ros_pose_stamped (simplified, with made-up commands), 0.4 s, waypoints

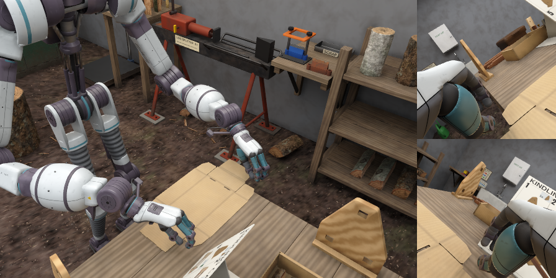R 726 -190 845, 45 16 -88, 83 29 47, 18, tips 22 40 153, 29 78 154, 6 79 154. L 732 190 843, 45 -13 -89, -85 24 -47, 18, tips 21 -40 153, 30 -79 154, 6 -78 154. Base. Camera 1210 -672 1772, -50 61 -62, 77 64 1
right_pose: {position: {x: 0.7263, y: -0.1903, z: 0.8452}, orientation: {x: 0.563, y: 0.790, z: 0.199, w: 0.140}}
right_gripper: {position: 0.0184}
right_thumb: {thumb_x: 0.0216, thumb_y: 0.0395, thumb_z: 0.1529}
right_index: {index_x: 0.0295, index_y: 0.0780, index_z: 0.1543}
right_middle: {middle_x: 0.0062, middle_y: 0.0787, middle_z: 0.1542}
left_pose: {position: {x: 0.7324, y: 0.1904, z: 0.8432}, orientation: {x: -0.587, y: 0.774, z: -0.192, w: 0.144}}
left_gripper: {position: 0.0181}
left_thumb: {thumb_x: 0.0215, thumb_y: -0.0401, thumb_z: 0.1527}
left_index: {index_x: 0.0295, index_y: -0.0787, index_z: 0.1541}
left_middle: {middle_x: 0.0062, middle_y: -0.0784, middle_z: 0.1541}
base: {forward: 0.0000, left: 0.0000, turn_left: 0.000}

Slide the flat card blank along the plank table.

right_pose: {position: {x: 0.7299, y: -0.1899, z: 0.8249}, orientation: {x: 0.563, y: 0.789, z: 0.201, w: 0.142}}
right_gripper: {position: 0.0201}
right_thumb: {thumb_x: 0.0216, thumb_y: 0.0381, thumb_z: 0.1532}
right_index: {index_x: 0.0300, index_y: 0.0781, index_z: 0.1547}
right_middle: {middle_x: 0.0060, middle_y: 0.0779, middle_z: 0.1545}
left_pose: {position: {x: 0.7389, y: 0.1898, z: 0.8221}, orientation: {x: -0.587, y: 0.773, z: -0.194, w: 0.147}}
left_gripper: {position: 0.0203}
left_thumb: {thumb_x: 0.0214, thumb_y: -0.0375, thumb_z: 0.1530}
left_index: {index_x: 0.0295, index_y: -0.0779, index_z: 0.1541}
left_middle: {middle_x: 0.0052, middle_y: -0.0784, middle_z: 0.1543}
base: {forward: 0.0000, left: 0.0001, turn_left: 0.000}
